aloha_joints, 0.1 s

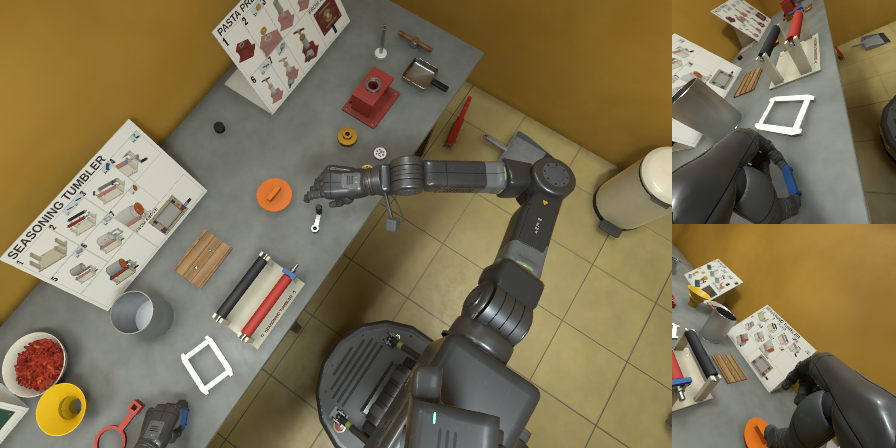R joints 13 76 -9 127 74 -35 7, 449 -258 242, 38 26 -89, 74 50 46, 31, tips 16 15 124, 15 79 125, 6 43 74, -10 40 66, -21 39 60. L joints 54 66 -71 84 112 -51 -60, 449 344 17, -6 -3 -100, -49 87 0, 18, tips 15 -24 124, 16 -70 125, 7 -44 65, -10 -41 58, -21 -40 53. Torso joints 280. Base. Camera 213 5 1225, 17 -23 -96, -82 -58 -1
[0.945, 1.159, -1.245, 1.469, 1.960, -0.882, -1.040, 0.19, 0.015, -0.024, 0.124, 0.016, -0.070, 0.125, 0.007, -0.044, 0.065, -0.010, -0.041, 0.058, -0.021, -0.040, 0.053, 0.222, 1.331, -0.150, 2.210, 1.284, -0.611, 0.119, 0.32, 0.016, 0.015, 0.124, 0.015, 0.079, 0.125, 0.006, 0.043, 0.074, -0.010, 0.040, 0.066, -0.021, 0.039, 0.060, 0.280, 0.000, 0.000, 0.000]

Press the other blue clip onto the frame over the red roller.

[0.948, 1.161, -1.245, 1.472, 1.958, -0.885, -1.036, 0.03, 0.020, -0.053, 0.114, 0.020, -0.040, 0.114, 0.007, -0.044, 0.064, -0.010, -0.041, 0.058, -0.021, -0.040, 0.052, 0.222, 1.331, -0.151, 2.210, 1.283, -0.611, 0.120, 0.32, 0.015, 0.015, 0.124, 0.015, 0.079, 0.125, 0.006, 0.043, 0.073, -0.010, 0.040, 0.066, -0.021, 0.039, 0.059, 0.280, 0.000, 0.000, 0.000]
